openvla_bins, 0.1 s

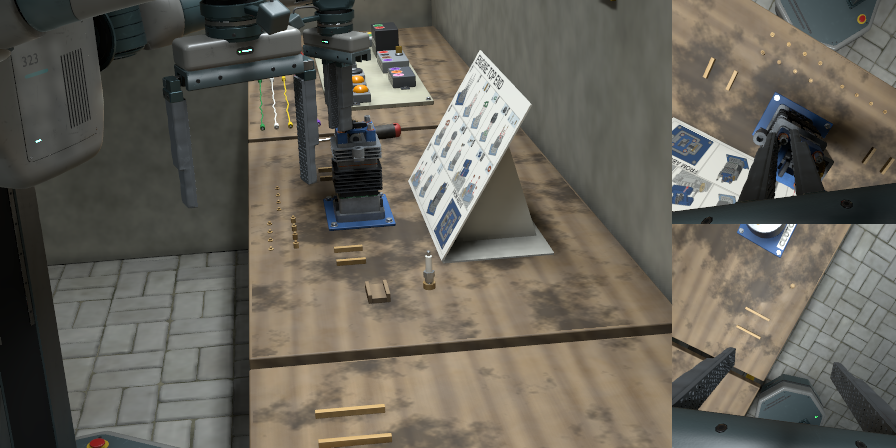R -95 -45 1203, 6 93 36, -91 20 -36, 128. L 8 -184 1977, 5 93 36, -67 -23 71, 17. Base. Camera 734, -6 -93 -36

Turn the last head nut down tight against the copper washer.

128 128 128 128 128 128 255 128 128 128 128 127 128 0 128 128 128
